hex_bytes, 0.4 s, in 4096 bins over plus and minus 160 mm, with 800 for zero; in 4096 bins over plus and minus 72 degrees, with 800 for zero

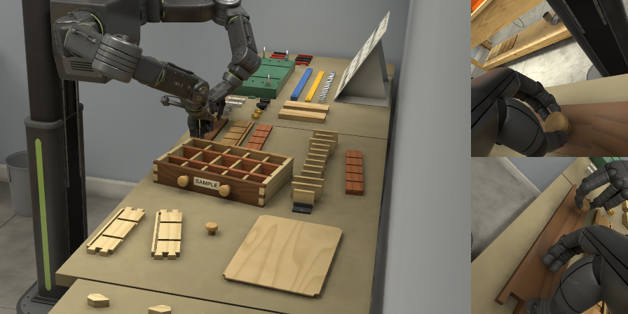R -84 695 1829, -1 100 -6, 23 6 97, 39, tips 13 14 104, 20 67 105, 6 65 105, -8 34 56, -18 33 50. L -40 679 1994, 0 100 1, 92 0 40, 19, tips 13 -25 104, 20 -56 105, 6 -56 104, -8 -36 47, -19 -35 43. Base. Camera 720, 2 38 93, 100 -4 0

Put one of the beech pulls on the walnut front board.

8008008008008008007B08008008008077F48048017F17FF8008008008008008007F17ED7F880280CAB1F4D80F7D17E58008008007FD8097F0800800800800800800800800800
